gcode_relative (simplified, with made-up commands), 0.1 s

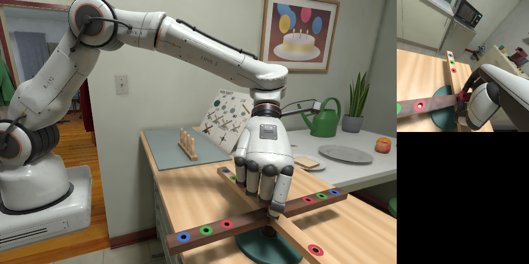R 554 -391 87, 1 -1 -100, -65 -76 0, 14, tips 24 41 154, 25 89 156, 9 64 88, -15 61 79, -31 59 72. Base. Camera 247 -666 367, 42 86 -28, 90 -43 1

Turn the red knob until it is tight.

G91 G1 X0.3 Y0.6 Z0.0 A0.0 B0.0 C-8.7 S0.0
